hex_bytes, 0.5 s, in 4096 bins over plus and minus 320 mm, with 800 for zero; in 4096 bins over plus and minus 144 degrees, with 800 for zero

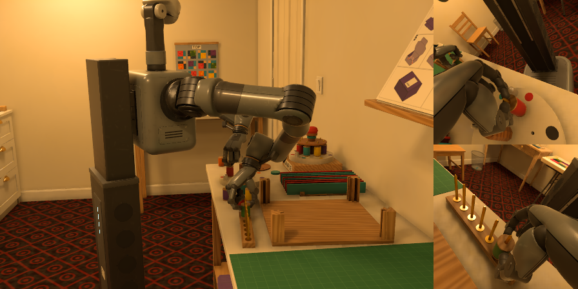R 77 516 1354, 14 96 -24, -89 2 -45, 16, tips 17 24 108, 26 67 109, 6 45 63, -13 42 57. L 46 491 1780, -3 100 -1, 39 2 92, 0, tips 16 -35 108, 25 -54 109, 6 -45 64, -14 -42 56. Base. Camera 560, 0 22 98, 100 2 0

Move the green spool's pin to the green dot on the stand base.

8C57B36857F47CC80FAF08027C38048088488018007FF82F8007F582D76D6E366D7FF7FF832EF78048248018077D580180080B83180080B829800800800
